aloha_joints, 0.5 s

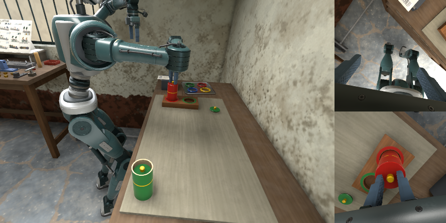R joints 86 41 -87 108 -93 91 50, 435 -146 973, 1 0 -100, -30 95 0, 26. L joints 127 48 -93 123 -56 97 -104, 313 163 1160, 0 0 -100, 0 -100 0, 110. Torso joints 412. Base. Camera -18 -962 1321, 40 76 -51, 90 -44 4
[2.225, 0.844, -1.627, 2.148, -0.969, 1.692, -1.810, 1.00, 1.507, 0.707, -1.513, 1.879, -1.619, 1.595, 0.864, 0.24, 0.412, 0.000, 0.000, 0.000]

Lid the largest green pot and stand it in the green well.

[2.225, 0.843, -1.628, 2.147, -0.969, 1.692, -1.810, 1.00, 1.577, 0.720, -1.460, 1.807, -1.543, 1.675, 0.783, 0.24, 0.412, 0.000, 0.000, 0.000]
